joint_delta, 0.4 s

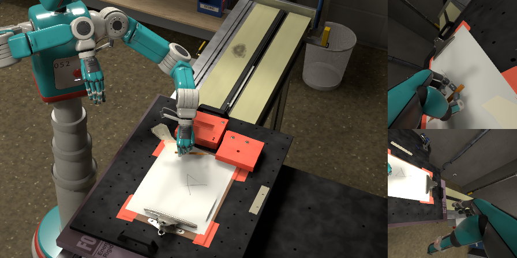R joints 125 17 -85 105 -95 95 -92, 321 21 321, 0 0 -100, 100 0 0, 63, tips 10 -8 81, 14 69 82, 3 70 83, -8 70 80, -19 69 68. L joints 28 52 -21 95 61 -62 -7, 386 236 72, 0 -1 -100, -92 40 0, 0, tips 11 -22 72, 12 -35 73, 4 -29 42, -6 -27 38, -14 -27 34. Torso joints 386. Camera 1568 -301 1414, -65 32 -69, 39 92 5

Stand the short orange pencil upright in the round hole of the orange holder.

L503507504510505490506501t501494497i502507496m500500500r500501500l500500500
